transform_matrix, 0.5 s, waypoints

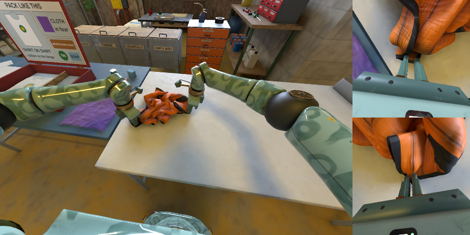R 618 4 17, 1 15 -99, 100 -1 1, 7. L 500 260 24, 9 5 -99, -57 -82 -9, 16. Base. Head 8 50. Camera 186 11 467, 64 9 -77, 14 -99 0
right matrix: 0.007 1.000 0.011 0.618 0.989 -0.008 0.147 0.004 0.147 0.010 -0.989 0.017; gripper: 0.007
left matrix: 0.817 -0.570 0.089 0.500 -0.575 -0.817 0.047 0.260 0.046 -0.090 -0.995 0.024; gripper: 0.016
base: 0.000 0.000 0.000
head: 0.140 0.874

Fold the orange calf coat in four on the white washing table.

right matrix: 0.007 1.000 0.011 0.618 0.989 -0.008 0.146 0.004 0.146 0.009 -0.989 0.013
left matrix: 0.816 -0.571 0.089 0.501 -0.576 -0.816 0.046 0.260 0.046 -0.089 -0.995 0.017
